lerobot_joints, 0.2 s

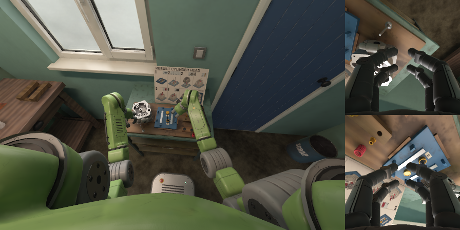R joints -20 -11 63 53 156 104 31, 545 11 135, 24 25 -94, -73 68 -1, 14, tips 18 -15 146, 18 15 147, -18 15 146, -18 -15 146. L joints 18 -36 77 69 136 126 59, 440 317 151, 15 5 -99, -52 85 -4, 17, tips 18 17 147, 18 -16 146, -18 -16 147, -18 16 147. Torso joints 832. Base. Head 5 58. Camera 101 7 815, 53 5 -85, 9 -100 0
{"right_j1.pos": -19.8, "right_j2.pos": -10.6, "right_j3.pos": 62.5, "right_j4.pos": 52.8, "right_j5.pos": 156.2, "right_j6.pos": 104.2, "right_j7.pos": 30.6, "right_grip.pos": 11, "right_thumb_x.pos": 18.4, "right_thumb_y.pos": -15.2, "right_thumb_z.pos": 146.3, "right_index_x.pos": 18.4, "right_index_y.pos": 15.0, "right_index_z.pos": 147.0, "right_middle_x.pos": -18.4, "right_middle_y.pos": 14.7, "right_middle_z.pos": 146.0, "right_ring_x.pos": -18.4, "right_ring_y.pos": -14.7, "right_ring_z.pos": 146.1, "left_j1.pos": 18.5, "left_j2.pos": -36.0, "left_j3.pos": 77.2, "left_j4.pos": 68.7, "left_j5.pos": 135.9, "left_j6.pos": 125.5, "left_j7.pos": 58.8, "left_grip.pos": 14, "left_thumb_x.pos": 18.4, "left_thumb_y.pos": 16.8, "left_thumb_z.pos": 146.7, "left_index_x.pos": 18.4, "left_index_y.pos": -16.4, "left_index_z.pos": 146.4, "left_middle_x.pos": -18.4, "left_middle_y.pos": -16.4, "left_middle_z.pos": 146.6, "left_ring_x.pos": -18.4, "left_ring_y.pos": 16.3, "left_ring_z.pos": 146.6, "t1.pos": 832.4, "forward.pos": 0.0, "left.pos": 0.0, "turn_left.pos": 0.0, "pan.pos": 5.1, "tilt.pos": 58.0}

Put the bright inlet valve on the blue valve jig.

{"right_j1.pos": -14.3, "right_j2.pos": -14.2, "right_j3.pos": 61.1, "right_j4.pos": 55.8, "right_j5.pos": 158.2, "right_j6.pos": 99.6, "right_j7.pos": 34.4, "right_grip.pos": 11, "right_thumb_x.pos": 18.4, "right_thumb_y.pos": -14.8, "right_thumb_z.pos": 146.4, "right_index_x.pos": 18.4, "right_index_y.pos": 15.2, "right_index_z.pos": 146.9, "right_middle_x.pos": -18.4, "right_middle_y.pos": 15.1, "right_middle_z.pos": 146.0, "right_ring_x.pos": -18.4, "right_ring_y.pos": -15.0, "right_ring_z.pos": 146.1, "left_j1.pos": 18.1, "left_j2.pos": -38.5, "left_j3.pos": 77.5, "left_j4.pos": 70.3, "left_j5.pos": 140.4, "left_j6.pos": 122.4, "left_j7.pos": 46.2, "left_grip.pos": 14, "left_thumb_x.pos": 18.4, "left_thumb_y.pos": 16.9, "left_thumb_z.pos": 146.7, "left_index_x.pos": 18.4, "left_index_y.pos": -17.3, "left_index_z.pos": 146.7, "left_middle_x.pos": -18.4, "left_middle_y.pos": -16.5, "left_middle_z.pos": 146.8, "left_ring_x.pos": -18.4, "left_ring_y.pos": 16.5, "left_ring_z.pos": 146.8, "t1.pos": 832.4, "forward.pos": 0.1, "left.pos": 0.1, "turn_left.pos": 0.0, "pan.pos": 5.2, "tilt.pos": 58.0}
